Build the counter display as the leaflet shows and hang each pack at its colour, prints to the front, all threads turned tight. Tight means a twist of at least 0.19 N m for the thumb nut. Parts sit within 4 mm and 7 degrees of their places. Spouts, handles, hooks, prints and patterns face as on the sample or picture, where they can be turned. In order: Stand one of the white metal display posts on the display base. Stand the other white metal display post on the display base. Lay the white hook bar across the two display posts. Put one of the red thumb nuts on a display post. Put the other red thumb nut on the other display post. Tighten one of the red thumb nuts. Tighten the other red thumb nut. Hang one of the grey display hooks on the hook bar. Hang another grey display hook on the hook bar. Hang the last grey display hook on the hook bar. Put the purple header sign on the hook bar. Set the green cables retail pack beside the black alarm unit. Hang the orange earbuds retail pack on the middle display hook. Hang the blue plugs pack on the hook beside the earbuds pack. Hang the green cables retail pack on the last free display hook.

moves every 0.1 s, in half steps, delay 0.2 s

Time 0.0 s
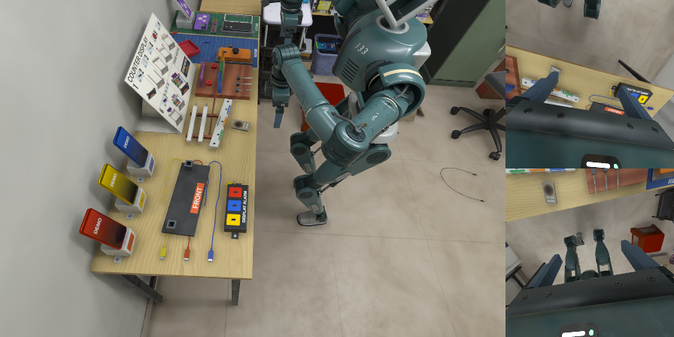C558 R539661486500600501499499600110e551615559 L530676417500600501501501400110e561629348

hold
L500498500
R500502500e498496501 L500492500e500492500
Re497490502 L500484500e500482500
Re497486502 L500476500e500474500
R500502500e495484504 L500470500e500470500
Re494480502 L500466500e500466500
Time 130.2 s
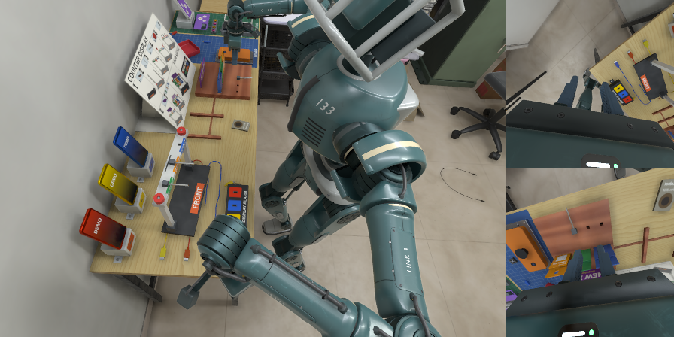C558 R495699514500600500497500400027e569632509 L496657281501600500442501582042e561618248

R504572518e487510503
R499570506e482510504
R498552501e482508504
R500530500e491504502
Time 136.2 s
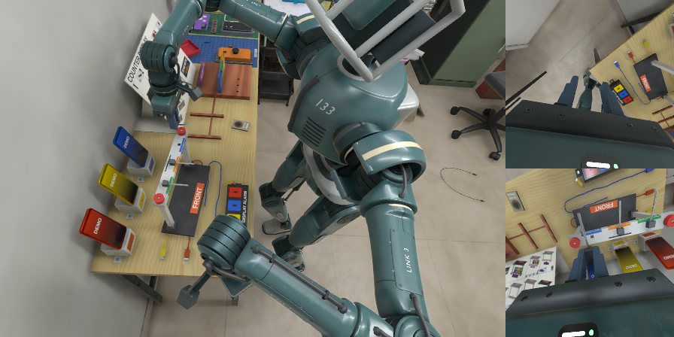C558 R454663384500600499489499401013e475604456 L496657281501600499442501582042e561619248

R500532500
R498514501
hold
R500500500
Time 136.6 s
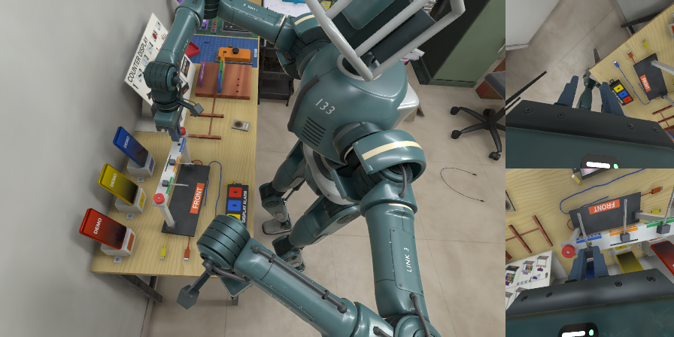C558 R454674383500600500489500401013e474607455 L496657281501600500442501582042e561618248

hold
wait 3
R500504500
R502506499501502502500
R502510499
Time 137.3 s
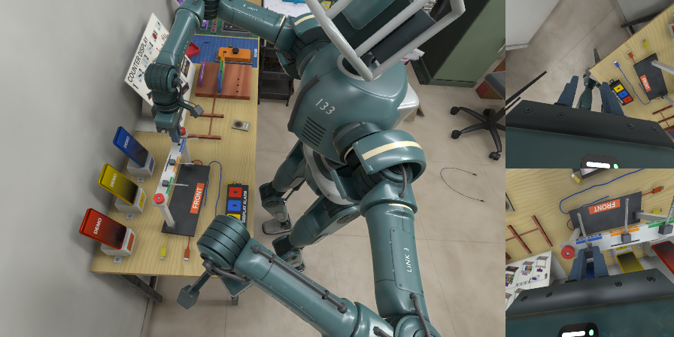C558 R454674383500600499489499401013e474607455 L496657281501600500442501582042e561618248

R502512499501500502500
R500516500
R500516500
R500518500
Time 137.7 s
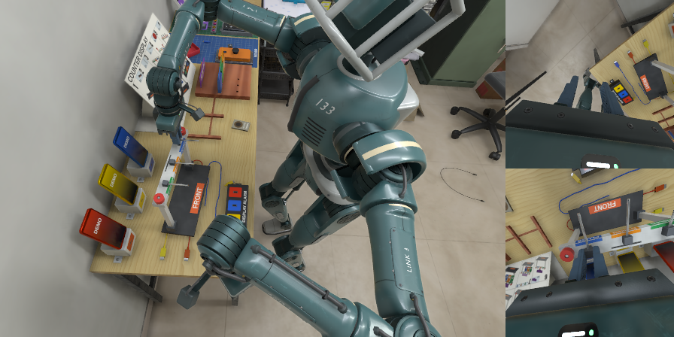C558 R454677383499600500488500401013e473608455 L496657281501600500442501582042e561618248

R500518500
R500512500
R500506500
R500504500
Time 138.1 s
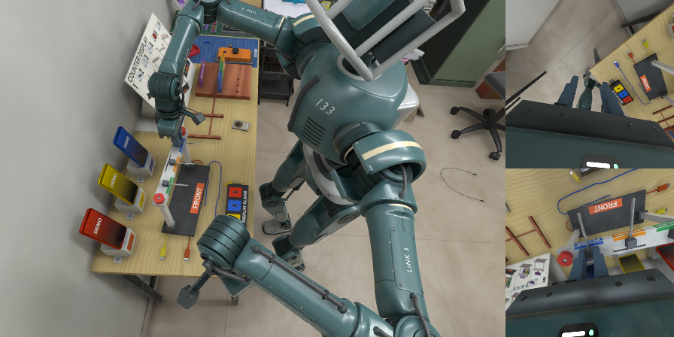C558 R454680383499600500488500401013e473609454 L496657281501600500442501582042e561618248

hold
hold
R500502500500500500514
hold
hold
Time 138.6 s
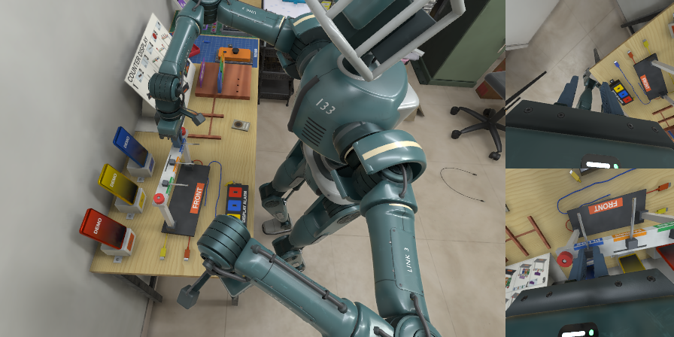C558 R454680383499600500488500401015e473610454 L496657281501600499442501582042e561618248

hold
R500488500
R500466500
R501448504500498500500
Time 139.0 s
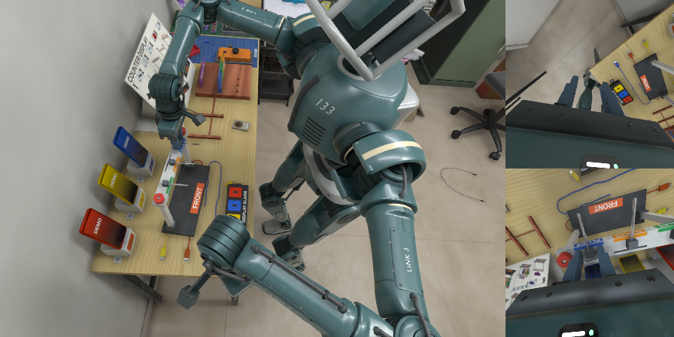C558 R454680383499600500488500401027e473609454 L496657281501600500442501582042e561618248

R501444514500496500500
R501458530500490500500
R501488550500482500500
R501510573500474500500
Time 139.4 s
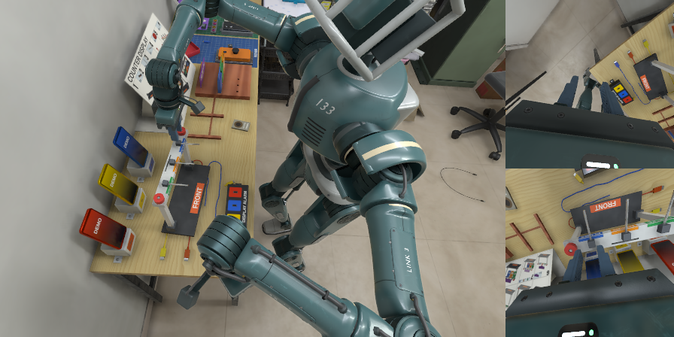C558 R454669386499600500492500400027e475605458 L496657281501600500442501582042e561618248

R501520593500468500500
R499524610500462500492e543518591
R499526620502460499500
R499526622503458500500
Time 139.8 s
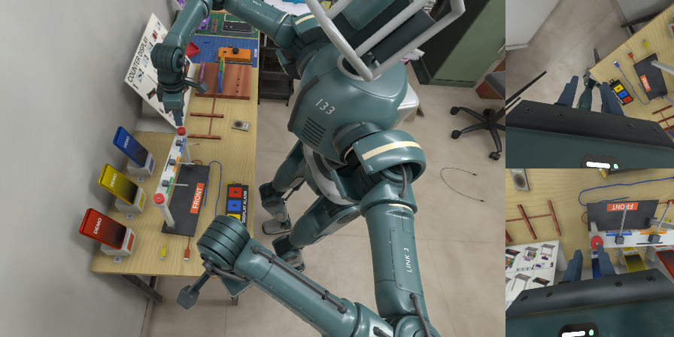C558 R454672405499600500515500401021e482609475 L496657281501600500442501582042e561618248

R502528623501456502500
R501526621501456502500
R500526624500456500500
R502528623502456499500
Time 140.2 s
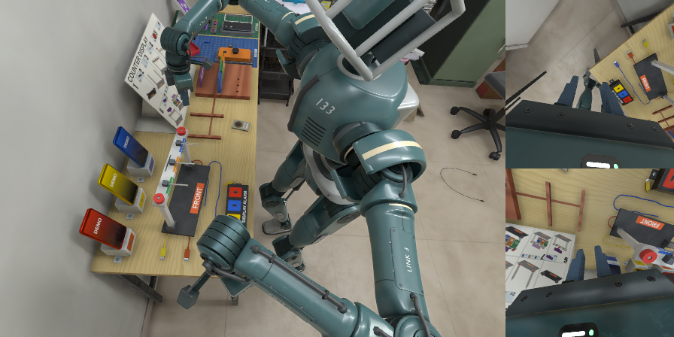C558 R454678431499600500545500411019e496615494 L496657281501600500442501582042e561618248

R502528623503456500500
R501526621501458502500
R501524621500458500500
R500526624501456502500
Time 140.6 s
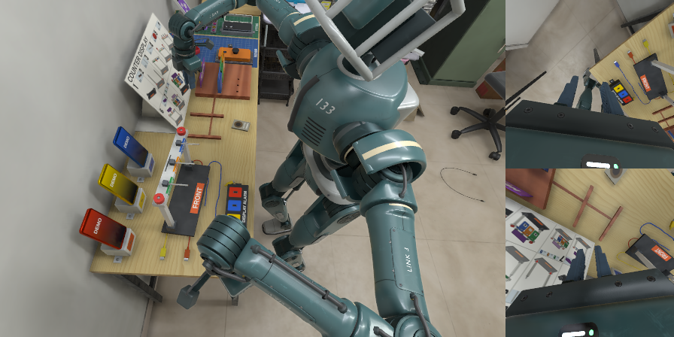C558 R455684458499600500571500429019e513622505 L496657281501600500442501582042e561618248

R499526622501456502500
R500526624503456500500
R500526624503456500500
R501526621501456502500
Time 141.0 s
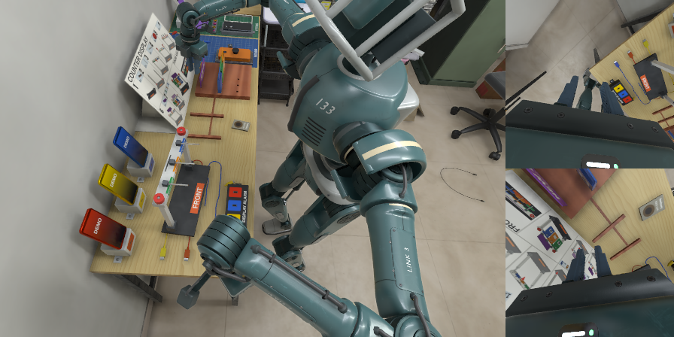C558 R455689484500600500589500455019e525625510 L496657281501600500442501582042e561618248

R500524617501458502500e517508502
R500522604501462502500e507508499
R500520588501468502500e499504498
R500526566503476500500e493498498
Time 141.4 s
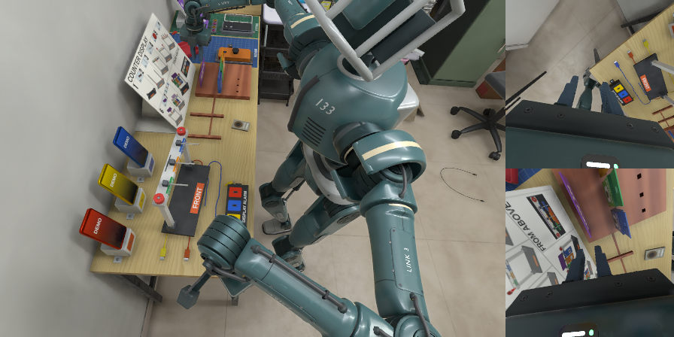C558 R456694507500600500598500480019e529626511 L496657281501600500442501582042e561619248

R499538544503482500500e486498495
R498550524e484500495
R497556510500496500500
R500546503
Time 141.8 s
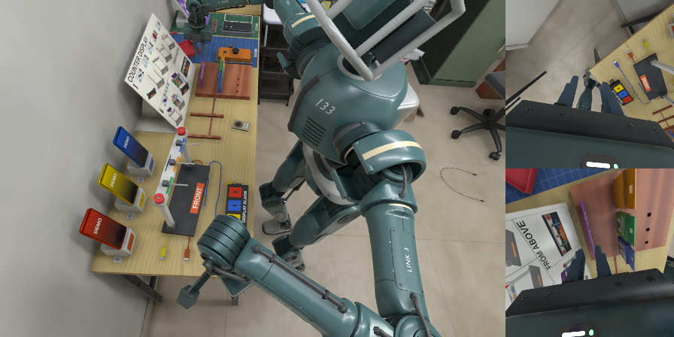C558 R456703520500600500600500497019e527626511 L496657281501600500442501582042e561618248

R500526500
R500512500
hold
hold
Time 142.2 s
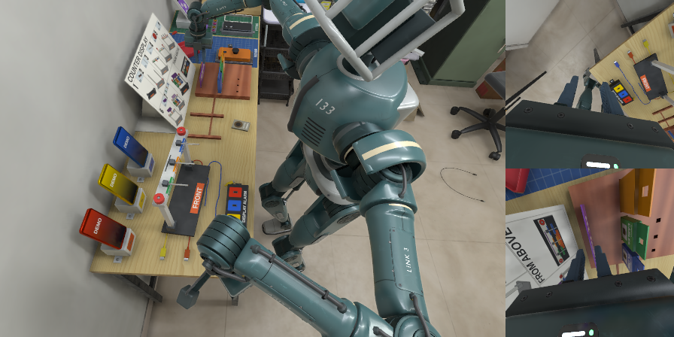C558 R456709520500600500600500498019e525626510 L496657281501600499442501582042e561618248

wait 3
R500506500
R502514499
R502528499
R501538502
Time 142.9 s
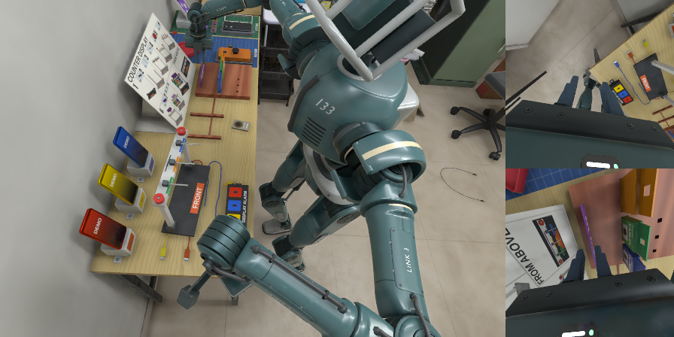C558 R456710520500600500600500498019e524626510 L496657281501600500442501582042e561618248

R502542503
R501538502
R501528502
R500518500
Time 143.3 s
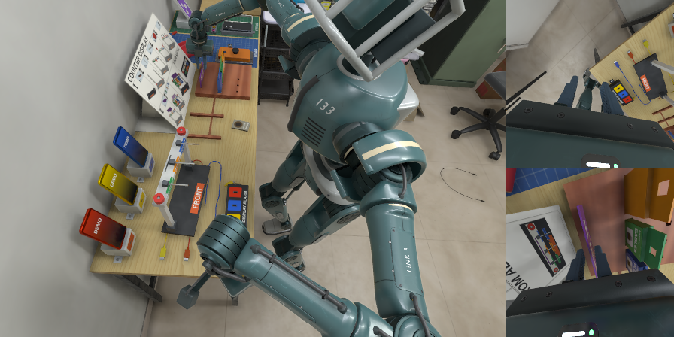C558 R456718521500600500600500498019e521627509 L496657281501600499442501582042e561618248

R500508500
hold
hold
R500500500502500499480
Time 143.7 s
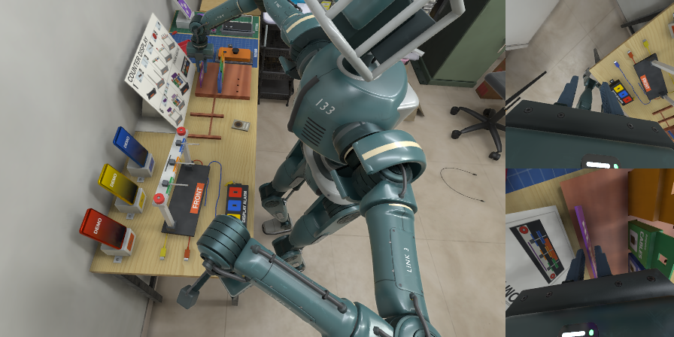C558 R456722521500600500600500498019e519627508 L496657281501600500442501582042e561618248

hold
hold
hold
hold
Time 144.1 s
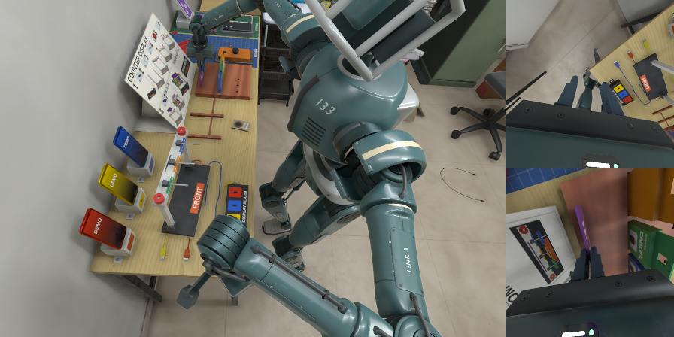C558 R456722521501600501600499498002e519627508 L496657281501600500442501582042e561618248

hold
R500484500
R500462500
R500436497
R501418492
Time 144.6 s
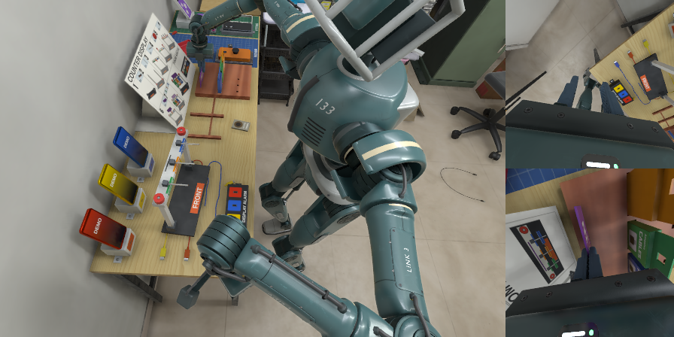C558 R456720521501600501600499498001e520627508 L496657281501600499442501582042e561618248

R500424477
R499442460499500498500
R498456438
R497462421
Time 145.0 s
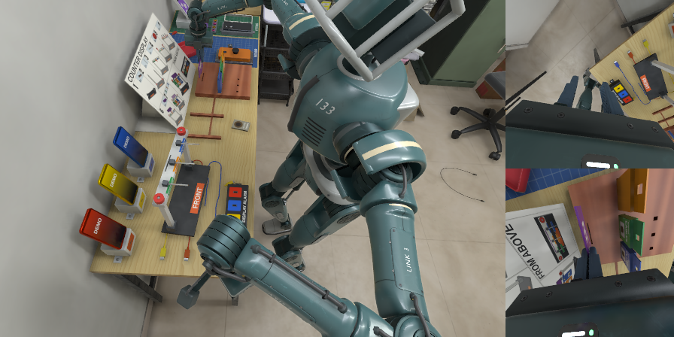C558 R456704517500600501600500498001e528626511 L496657281501600499442501582042e561618248

R497460401500502500500
R495456390
R495454382497502500500
R495454382
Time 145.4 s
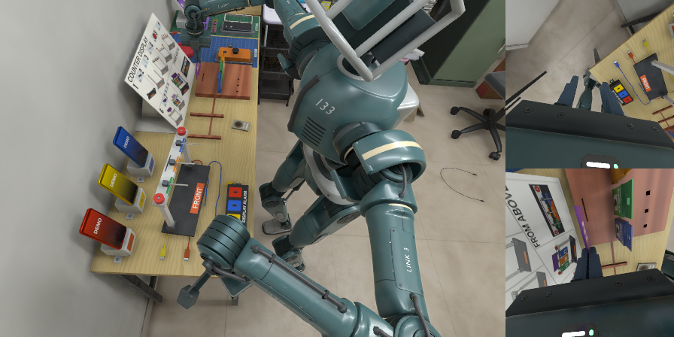C558 R455695499500600501600500497001e527625511 L496657281501600499442501582042e561618248

R495452382499502498500
R494452385
R496454384499502498500e443478476 Le501500502
R496454384e439470471
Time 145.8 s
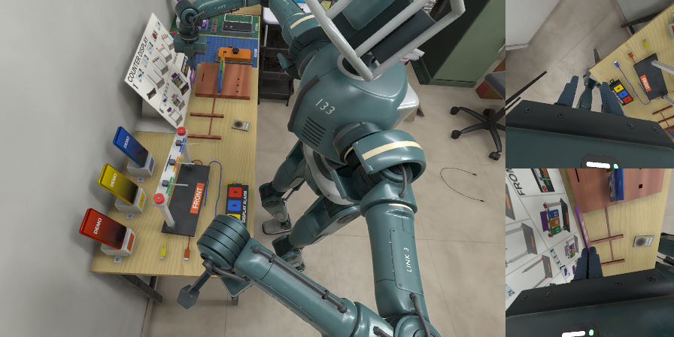C558 R454685474500600501600500495001e519624508 L496657281501600499442501582042e561618248

R495450382498502501500
R496454384500502500500
R495452382499502498500
R495452382
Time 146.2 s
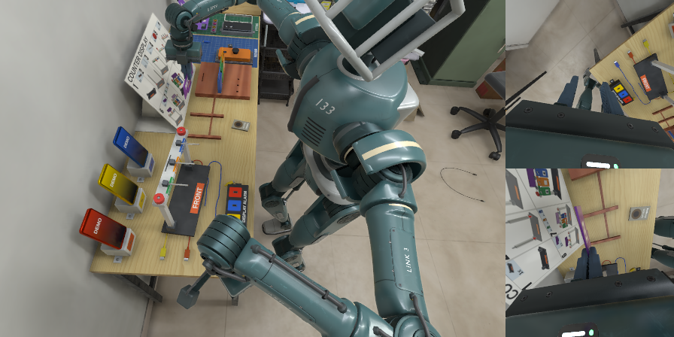C558 R453676452500600500600500494001e508619503 L496657281501600499442501582042e561619248

R496452384498502501500
R494454385498502501500e438460427
R494452385500502500500
R496452384500502500500
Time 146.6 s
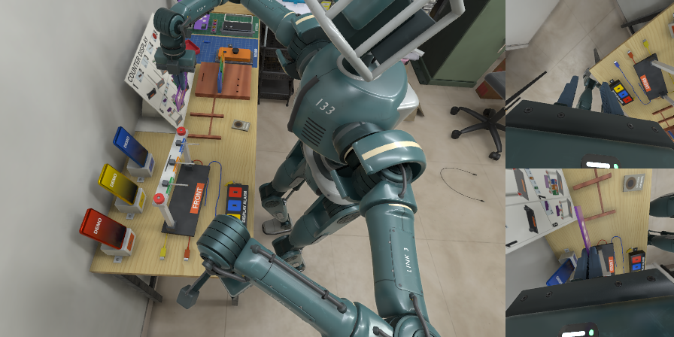C558 R452666427500600500600500493001e493612490 L496657281501600499442501582042e561619248

R496454384
R495452382497502500500
R496452384
R496454387500502500500e478464393
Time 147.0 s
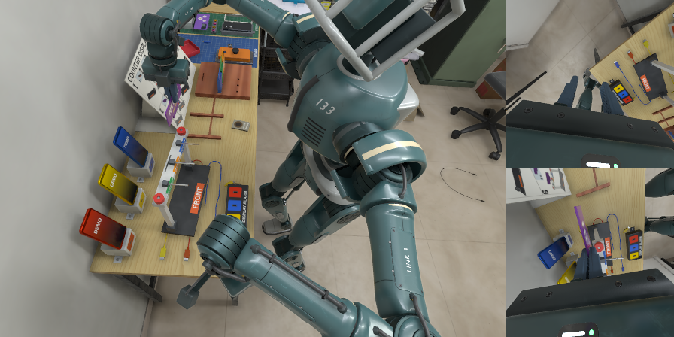C558 R450654399500600500600500491001e478603465 L496657281501600499442501582042e561618248

R496462397500502500500
R497472411
R497498431
R498526451
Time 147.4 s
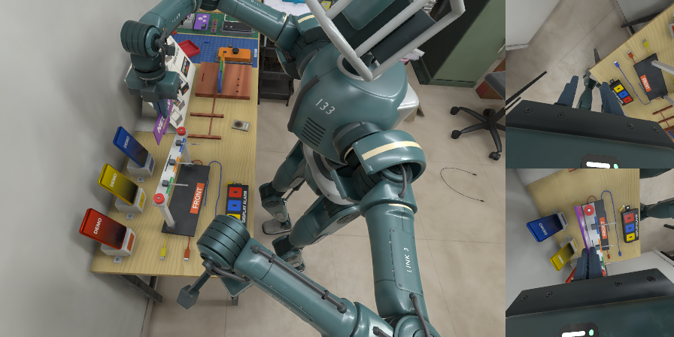C558 R449645375501600500599499489001e475597444 L496657281501600499442501582042e561619248

R497562470
R497582487
R499580496
R500566500498502501500
